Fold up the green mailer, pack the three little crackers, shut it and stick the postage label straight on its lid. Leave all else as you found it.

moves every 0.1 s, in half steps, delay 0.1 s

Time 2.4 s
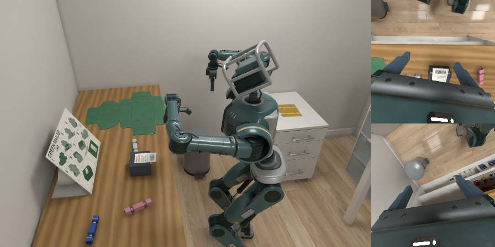C533 R541723701500600500493500400110e614667680 L480728570500600500493500400110e491680496

hold
R500494500 L500494500
R500480500e500482500 L500480500e500482500
R500464500e500464500 L500464500e500464500
R500454500e500454500 L500454500e500454500
R500450500e500456500 L500450500e500454500
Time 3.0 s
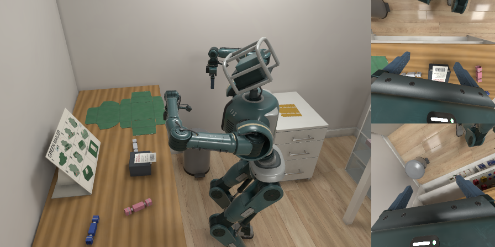C533 R541717702500600500493500400110e614663680 L480722570500600500493500400110e491676496

R500452500e500456500 L500452500e500454500
R500464500e500458500 L500464500e500460500
R500482500e500470500 L500482500e499474498
hold
hold
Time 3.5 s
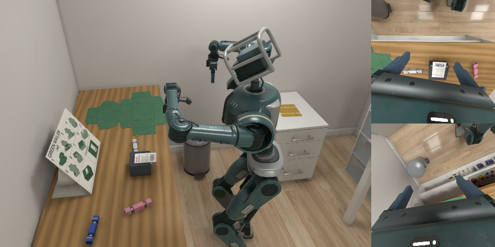C533 R542708702500600500493500400110e614652680 L480713570500600500493500400110e491665496

hold
hold
hold
B501499500
B503496499
B506491499
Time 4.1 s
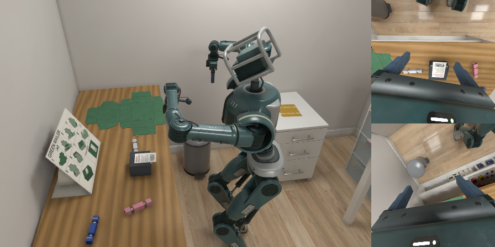C533 R541708702500600500493500400110e613652680 L479713570500600500493500400110e491665497

B509487498
B512483497
B515480496
B517476496
B519473496
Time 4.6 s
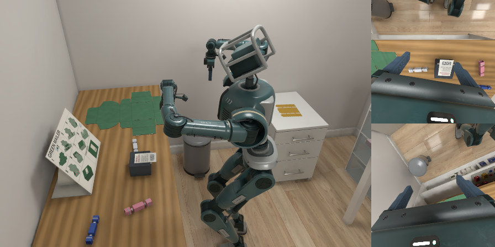C533 R537708711500600500492500400110e610652688 L474713580500600500492500400110e485665505

B521470496
B523468495
B524465494
B525464494
B526462494
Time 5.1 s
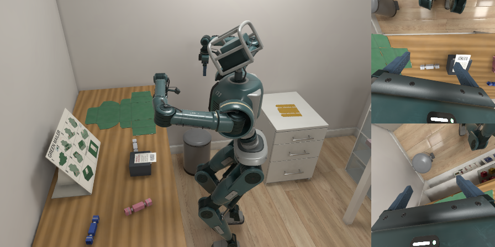C533 R530708730500600500490500401110e602652704 L464713600500600500490500400110e474665524

B527462494
B528461494
B528461494
B527461494
B526463494
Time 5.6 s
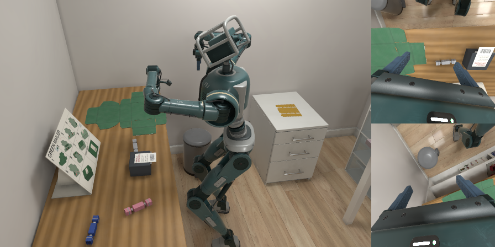C533 R520708753500600500487500401110e592652726 L452713625500600500488500401110e460665548

B525464494
B524466495
B523467495
B521470495
B519473496
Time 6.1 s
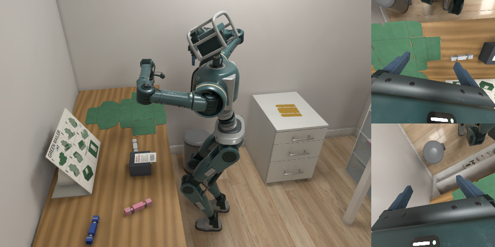C533 R513708774500600500485500401110e584652746 L442713647500600500486500401110e448665571

B517476496
B515480497
B512484497
B509487498
B506491499
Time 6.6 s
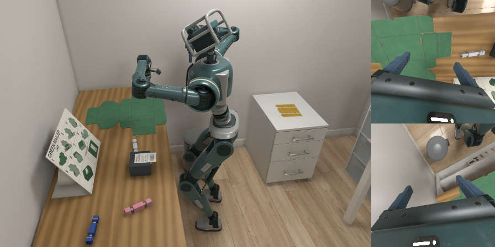C533 R508709787500600500484500401110e579652758 L435713661500600500485500401110e441665586

B503495499
hold
hold
hold
hold
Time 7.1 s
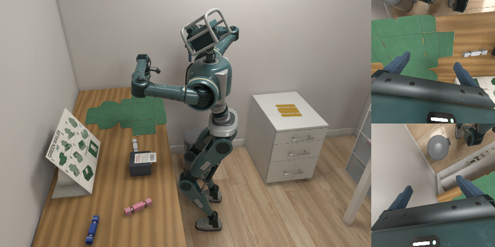C533 R508708789500600500484500401110e578652761 L435713663500600500485500401110e439665589

hold
R480510488501498502493 L546498546519472473492
R458520478499496503486 L590492589537442447485
R447524474499494503500 L603478608540428432500
R449524473499494503492 L596460604534424424490
R451524472499494503500 L584444598526424419500
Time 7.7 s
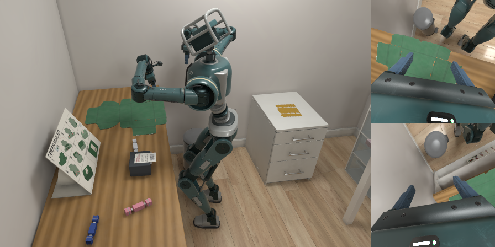C533 R499712784499600500487500401092e574654764 L452710681531590530529521407091e438673591

R449524473499494503493 L567432593518424417493
R449524473500494504500 L546424587511426412500e502536508
R449524473500496504493 L528420580506430408493e502526504
R449524473500496504500 L510420572503434407500e502524504
R449524473499494503493 L494424567498436405493
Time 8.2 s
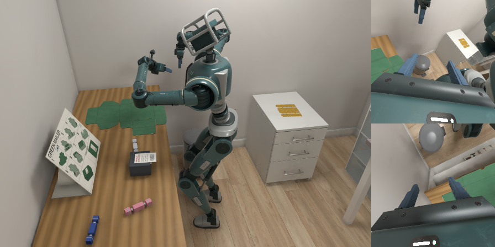C533 R486719777496600500492499400075e564659771 L465692704553549569584480450074e439683594

R449522473499494503500 L476430559495438404500
R450522475500494504493 L462438551494440403494
R449524473500494504500 L447450545493444401500
R449524473499494503493 L437460539492446399493
R449524473499496503500 L429476532491448400500
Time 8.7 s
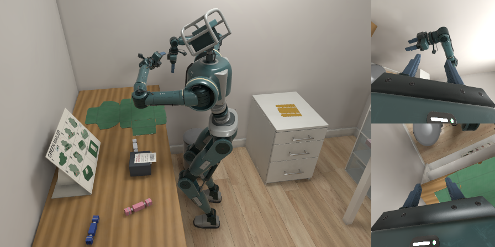C533 R472725770493600499498499400057e552668777 L456675718534512593548413494056e439684594

R451524472500496504493 L424490524491448400494
R451522472502494504500 L418506513491448400500
R452522476502494504500 L421518505492450406500
R469514485 L448516501495468441500
hold
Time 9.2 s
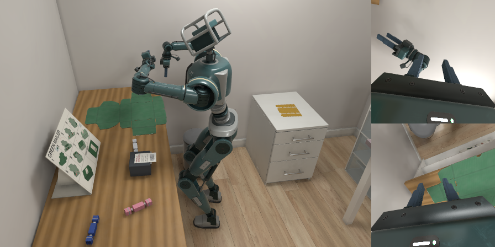C533 R459731763490600500502500400047e538680779 L436675723495506600462407504048e440664593

L498502501499498498500
hold
R497502499498500501493 L496504500499496494494
R478510489498498501500 L470520496497478461500
R461520478499494503486 L441542489494458423487
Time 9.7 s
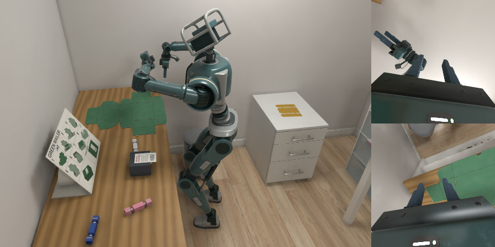C533 R458732763490599499502499400042e537681779 L434676723490508599454411502048e440661594

R449524473 L429564480493446405500
R449524473501494502493 L435578470492440404481
R449524473500494504500 L449590457492436406500
R449522473500494504493e453524489 L460596449489434410482
R449522473500496504500e451524486 L477604437487432411500e525454532
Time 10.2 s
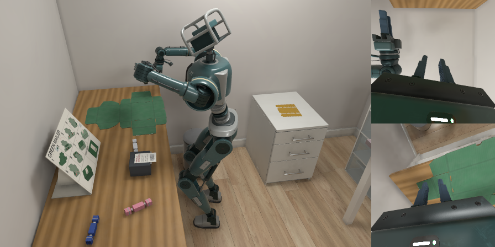C533 R443739755487599498509499400018e522692777 L417699713456541580410481460021e445647600

R449524473499496503493 L492606427485428415493
R451526472499494503500 L509606417482422418500
R449524473500494504496 L525602409478420423494
R450526475500494504500 L543594396472418429500e500504509
R452530476500496504495 L560584389466416434494e497510506
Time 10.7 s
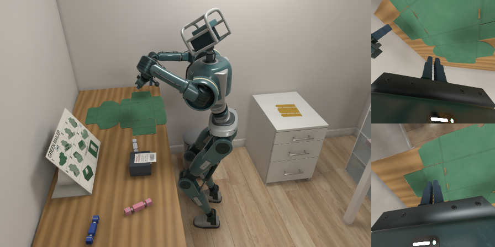C533 R430744748485599497513499401005e511698773 L419723693457580542455521413006e448642605

R461538478499496503500 L572570387461420442500e496512509
R468544483501496502500 L573562396461428451500
R481546490 L549578436475456471500
R490544494 L520600478
R496540497 L504604498
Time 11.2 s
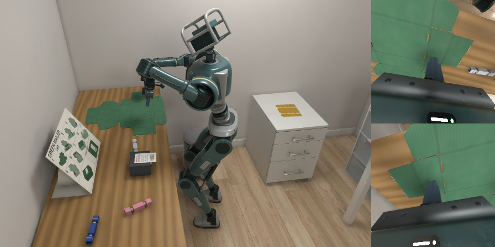C533 R422755744483599497516500401000e503704768 L434744669483598498517501401000e447647607

R498536501 L499592503e485568518
R500530500 L501572502500500500500e487562509
R500524500 L500552500e489550501
R500514500 L500526500e494530501
L500508500
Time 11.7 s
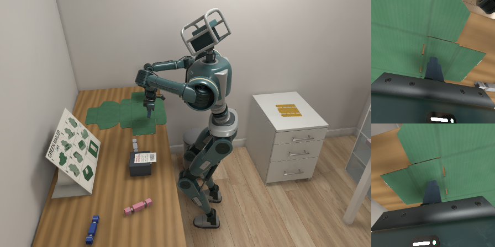C533 R422764744483599497516500401000e503708766 L434764669483599497517500401000e443664611

hold
hold
R504522500498500501500 L499524498
R508542502 L501548497e492550493
R508544502 L504550498e493554495
R503532501 L501536497
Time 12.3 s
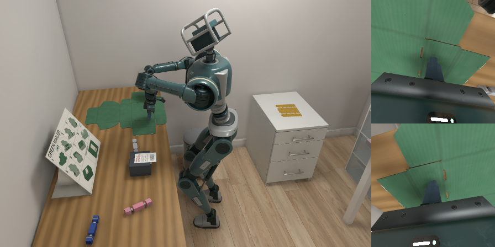C533 R423768744483598497516500401000e504709766 L434769669483599497516500401000e442670611

R500526500 L500530500
R499524498500502500500 L498538496500502500500e496536493
R508526486500510500500 L485538481499510498500e491538471
R518526470499518498500 L467538461499520498500
R531526449497526495500 L447538440496526500500
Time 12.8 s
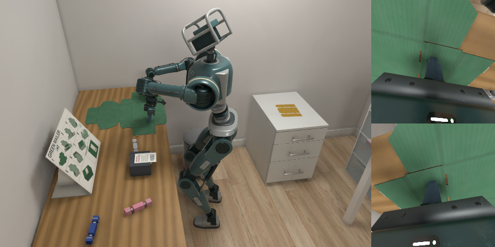C533 R423771744480598498513501401000e505710766 L434771669483599500513502401000e441675608

R493504504499496498500 L497504504502500499510
L497504504502500499505
hold
hold
hold
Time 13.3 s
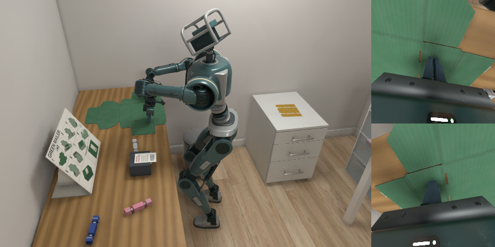C533 R423771743480598499511501401000e506711766 L434771668484599500511502401000e440675606

R502510499498494496500 L500508500496496502500
R504514495497492495500 L499512498494492506500
R510516490500498496500 L491512489495500503500
R518516479500508496500 L483512477498510501500
R526516468498516496500 L472512465500516500500
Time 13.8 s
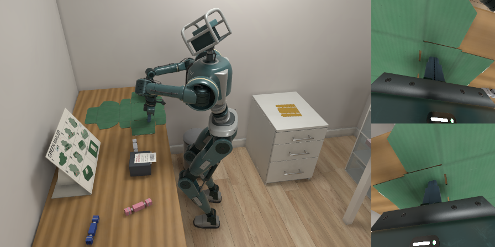C533 R423771743481598498513501401000e505711766 L434771668482598498513500401000e441675607

R526516465498518496500 L464512460498518501500
R525516466498518496500 L464512460498518501500
R523516467498516496500 L466512464498516501500e496494472
R520516471498512496500 L472512470498512501500
R513512479498510496500 L478510478496508502500
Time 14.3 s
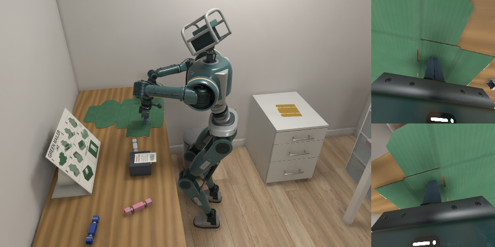C533 R428771736481598501498501400000e507712766 L427771661483598502498501400000e439674599

R510494485 L485492485
R499472494 L484474488
R463456516 L463458486
R429460537498498501500 L436458476
R410476548 L414472468501498502500e500488470
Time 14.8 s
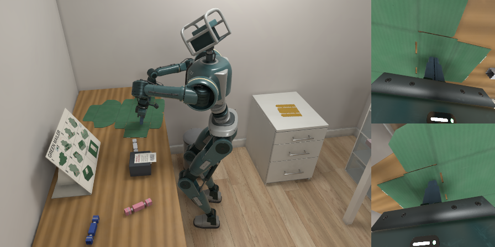C533 R427766734482598501494500400000e505711765 L421766656482598501494500400000e439670594

R403486551499498503500 L403484465500498504500
R401490552500498504500 L400488464500498504500
R404492549500498504500 L405490464
R416498542502498504500 L418498468499498503500
R434504534502498504500 L439504477
